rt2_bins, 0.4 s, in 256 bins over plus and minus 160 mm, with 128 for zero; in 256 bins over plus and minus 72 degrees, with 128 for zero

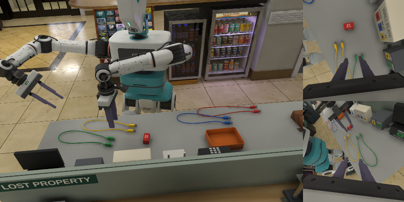R 445 -332 185, -16 65 -74, 75 -40 -52, 44. L 473 -45 118, -1 0 -100, 100 6 -1, 44. Base. Camera 1158 304 762, -79 -18 -59, -19 98 -5

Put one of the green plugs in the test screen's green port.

0 139 115 116 132 130 112 168 132 122 118 129 128 127 168 128 128 128
